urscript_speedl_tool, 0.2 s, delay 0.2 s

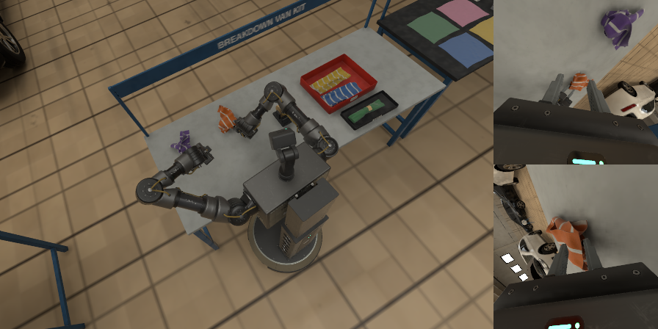R -194 1365 983, -47 57 67, 32 82 -47, 30. L -330 1208 694, -5 82 58, -64 -47 61, 45. Base. Camera 1407, -8 89 45, 100 9 0

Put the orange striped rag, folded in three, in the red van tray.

speedl(in_tool([-0.001, -0.012, 0.034, 0.00, 0.00, 0.00]), a=5) # right
rq_move(186) # right
speedl(in_tool([0.000, 0.000, 0.000, 0.00, 0.00, 0.00]), a=5) # left
rq_move(151) # left
set_base([0.000, 0.000, 0.00])
